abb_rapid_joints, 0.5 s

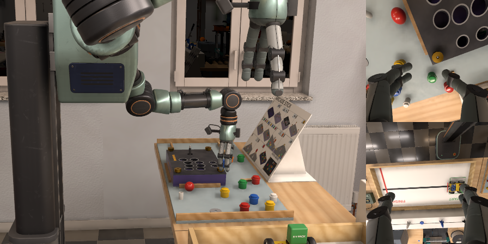R joints 28 98 125 -67 109 127, 329 -398 535, 0 0 -100, 0 100 0, 126, tips 0 -75 146, 12 74 147, -12 74 147. L joints 11 34 80 33 -92 -121, 466 463 102, 1 0 -100, 42 91 0, 60, tips 0 39 145, 12 -37 146, -12 -39 146. Torso joints 906. Base. Camera 101 -1175 649, 12 97 -23, 99 -12 2
T_ROB_R: MoveAbsJ [28.4,97.5,125.4,-67.1,108.8,127.3], vmax, fine, tool0;
T_ROB_R: g_MoveTo 126.1;
T_ROB_R: Set_thumb [0.0,-74.9,145.6];
T_ROB_R: Set_index [11.5,73.7,146.7];
T_ROB_R: Set_middle [-11.5,73.7,146.7];
T_ROB_L: MoveAbsJ [11.0,33.6,79.6,33.1,-91.9,-120.6], vmax, fine, tool0;
T_ROB_L: g_MoveTo 60.0;
T_ROB_L: Set_thumb [0.0,39.0,145.2];
T_ROB_L: Set_index [11.5,-37.4,146.5];
T_ROB_L: Set_middle [-11.5,-38.9,146.1];
Set_torso [906.4];
Set_base [0.0,0.0,0.0];

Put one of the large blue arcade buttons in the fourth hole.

T_ROB_R: MoveAbsJ [28.4,97.7,125.5,-67.0,108.7,127.3], vmax, fine, tool0;
T_ROB_L: MoveAbsJ [18.4,15.3,76.4,14.4,-95.0,-80.6], vmax, fine, tool0;
T_ROB_L: g_MoveTo 63.1;
T_ROB_L: Set_thumb [0.0,40.5,145.1];
T_ROB_L: Set_index [11.5,-39.9,146.2];
T_ROB_L: Set_middle [-11.5,-39.9,146.8];
Set_base [0.0,0.1,0.0];
